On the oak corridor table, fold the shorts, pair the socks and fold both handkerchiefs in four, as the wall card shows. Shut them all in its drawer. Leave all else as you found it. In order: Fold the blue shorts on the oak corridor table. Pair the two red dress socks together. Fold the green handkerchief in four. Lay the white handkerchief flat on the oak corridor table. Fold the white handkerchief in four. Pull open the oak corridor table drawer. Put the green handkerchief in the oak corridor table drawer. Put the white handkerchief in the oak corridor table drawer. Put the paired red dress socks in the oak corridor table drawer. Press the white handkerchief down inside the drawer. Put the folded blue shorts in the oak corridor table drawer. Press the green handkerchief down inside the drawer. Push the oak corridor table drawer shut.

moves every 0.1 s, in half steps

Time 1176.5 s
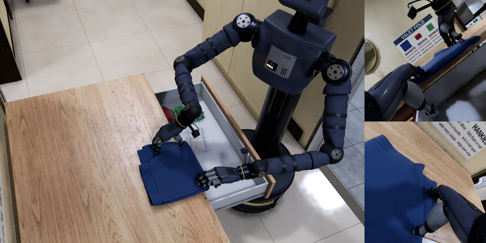C548 R506807487504600501404504471096t516492623i522606624m504606625r487607622l472605602e519762574 L547816450436576488575565514096t515512623i521401626m504394625r487393621l472397603e674784471

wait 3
Li501506501
Li501505501
Rt500501500 Li501504501
Li501504501
hold
Li501504501
Rt499500500
Li500503500
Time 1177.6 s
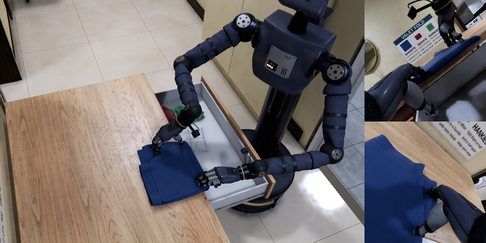C548 R506807487504600501404504471096t516493623i522606624m504606625r487607622l472605602e519763574 L548816450436576488575565514096t515512623i521400626m504394625r487393621l472397603e674784471

Rm500498501
hold
hold
Li501505502
Li501506502
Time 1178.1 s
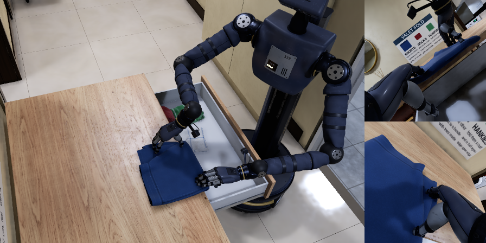C548 R506807487504600501404504472096t515493623i522606624m504606625r487607622l472605602e519762574 L548816450437576488575565514096t515512623i521399626m504394625r487393621l472397603e674784471

Li501507502
Rt500501501
Li500506501
hold
Rt500499499
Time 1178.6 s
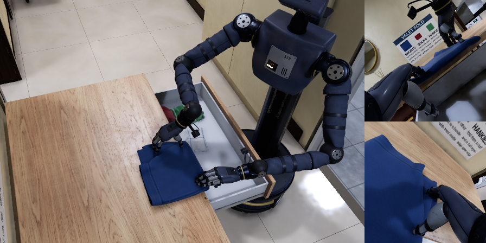C548 R506807487504600501404504472096t515493624i522606624m504606625r487607622l472605602e519762574 L548816450436576488575565514096t515512623i521400626m504394625r487393621l472397603e674784471

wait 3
Li501507502
Rm499498500
hold
Rt501500500
hold
Rm500498501 Li500506501
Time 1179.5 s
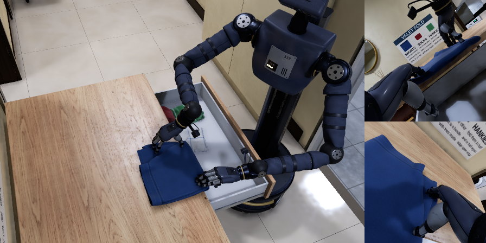C548 R506807487504600501404504471096t516492623i522606624m504606625r487607622l472605602e519763574 L548816450436576488575565514096t515512623i521401626m504394625r487393621l472397603e674784471

Li500505501
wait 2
R504502502500500497500 L504506499500500500500i501505501
R508502504501500494500 L508508501498500501500
R511502504502500493500 L511508502500500503500i501504501
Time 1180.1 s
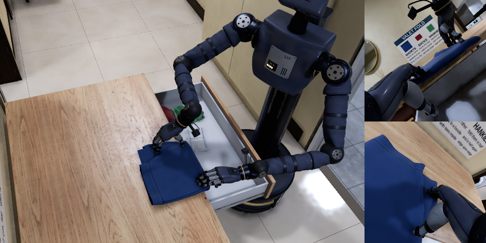C548 R507807487506600501404506471096t516492623i522606624m504607625r487607622l472605602e519763575 L548816451435575488574566513096t515512623i521400626m504394625r487393621l472397603e675785471

R514502505502500493500t499497501 L512508503500500503500
R512502503t499496500 L508506501i500505501
L504506499
hold
R500504500m500496501
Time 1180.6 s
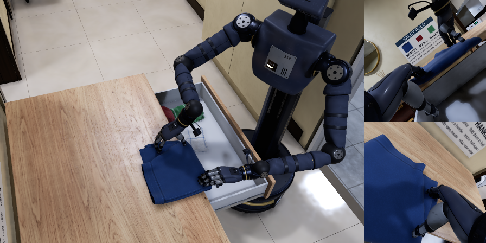C548 R509806488507600502404507472096t515488623i522606624m504607625r487607622l472605602e519763575 L550816451434574488573567513096t515512623i521401626m504394625r487393621l472397603e677785472

Li500505501
Li500506501
hold
Li499506501
hold
R502498499 Li499506502
R503484498500498500500m500496500 Li500507502
R508468497498494504500m500496500
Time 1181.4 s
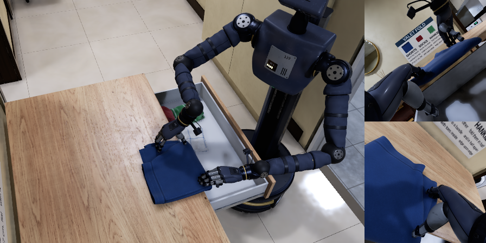C548 R509804488507600502405507470096t515488623i522606624m504604626r487607622l472605602e519762575 L550816451434574488573567513096t515512623i521402626m504394625r487393621l472397603e677785472

R516458498497492512500m500499500
R523460500493490518500m500503500 Li500505501
R530466503490488523500 Li499504500
R534472505489488526500 Li499503500
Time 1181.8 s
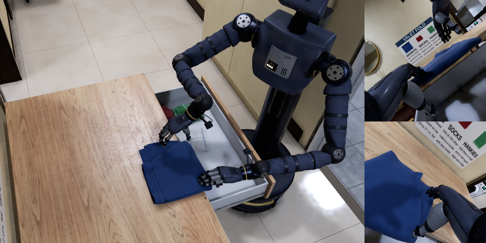C548 R514796488492600496408491463096t515488623i522606624m504606626r487607622l472605602e517761576 L550816451434574488573567513096t515512623i521402626m504394625r487393621l472397603e677785472

R538484507490490527500e498500507
R538494507489490528500e499502506
R538500507488490527500
R534506509486490525500 Li500505501
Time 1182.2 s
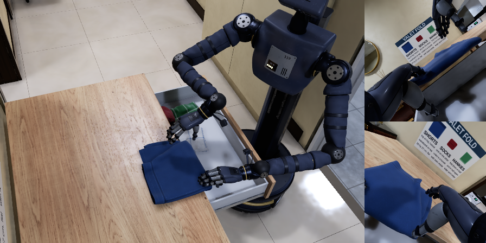C548 R521794489473595486415469458096t515488623i522606624m504606626r487607622l472605602e517762578 L550816451434574488573567513096t515512623i521401626m504394625r487393621l472397603e677785472

R533510510486490525500
R533512510488492527500 Li500506501
R529512508486492528500
R526516505485490526500 Li500507502
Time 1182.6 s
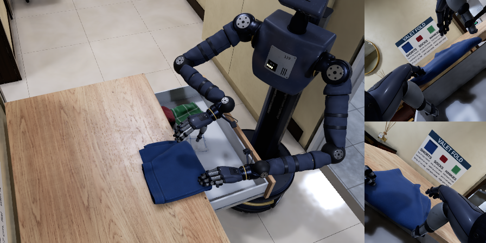C548 R527796491455586474426448457096t515488623i522606624m504606626r487607622l472605602e519766579 L550816451434574488573567513096t515512623i521402626m504394625r487393621l472397603e677785472

R522526506484490525500 Li500508502
R519536506484492525500e512520506 Li499507502
R515544504484492525500e512520503
R507550500484492525500
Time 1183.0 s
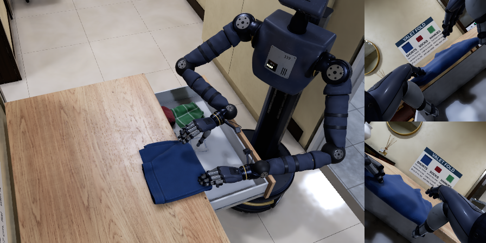C548 R530803491443572461440431460096t515488623i522606624m504606626r487607622l472605602e522770581 L550816451434574488573567513096t515512623i520403627m504394625r487393621l472397603e677785472

R488552491485496524500 Li500505501
R472550486489498518500 Li500504500
R464536482493500510500 Li500503500
R466522481495500504500 Li500502500
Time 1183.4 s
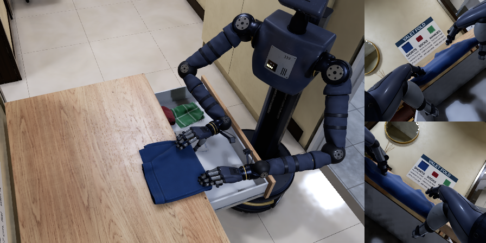C548 R524812488435562456449421465096t515488623i522606624m504606626r487607622l472605602e525774581 L550816451434574488573567513096t515512623i521401626m504394625r487393621l472397603e677785472

R470510483e497492492
R479504488
R488500494
Li500504501
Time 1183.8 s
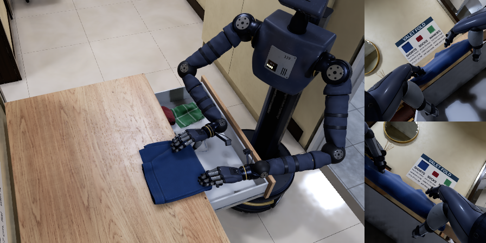C548 R521813486435562455449421465096t515488623i522606624m504606626r487607622l472605602e524773580 L550816451434574488573567513096t515512623i521401626m504394625r487393621l472397603e677785472

Li500505501
hold
hold
Li499505501
Li499506501
hold
hold
Li500507502
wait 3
Li499505501
Li499504500
